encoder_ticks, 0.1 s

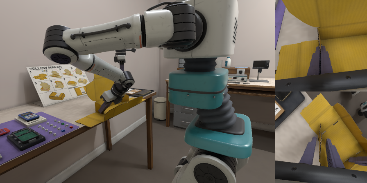R joints 94 17 -89 74 -87 94 13, 531 -77 153, 0 0 -100, -68 73 0, 28. L joints 86 34 -120 121 -159 76 -67, 501 143 24, 71 4 -70, 5 -100 0, 2. Torso joints 345. Base. Camera -99 615 300, 58 -78 -23, -81 -59 -4
3118,2246,1038,2887,1058,3113,2199,28,3022,2440,679,3430,242,2918,1281,2,345,0,0,2048

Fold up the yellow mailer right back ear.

3118,2244,1038,2883,1058,3112,2197,24,3012,2437,673,3412,246,2897,1278,0,345,0,0,2048
